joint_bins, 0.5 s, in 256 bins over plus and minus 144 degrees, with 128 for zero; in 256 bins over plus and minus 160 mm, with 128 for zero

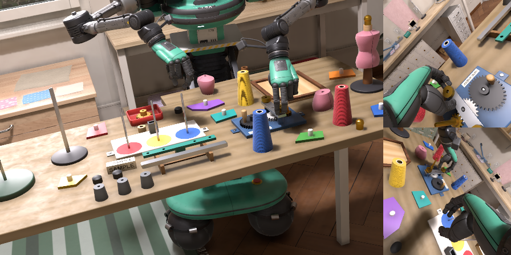R joints 75 58 -64 108 80 -62 2, 517 -135 140, 0 0 -100, 71 71 0, 30, tips 15 24 125, 24 69 125, 6 69 126, -10 40 66, -22 39 60. L joints 90 31 -92 74 59 -56 47, 662 130 67, -1 -2 -100, -99 10 1, 33, tips 16 -23 124, 24 -71 126, 6 -71 125, -10 -42 59, -22 -41 54. Torso joints 224. Camera 2001 -187 671, -91 4 -42, 11 98 -14

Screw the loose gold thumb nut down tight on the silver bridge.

128 128 128 128 128 128 128 80 128 128 128 128 128 128 128 128 128 128 128 128 128 128 128 127 110 129 108 120 100 170 86 128 128 128 128 128 128 128 128 128 128 128 129 128 129 130 128
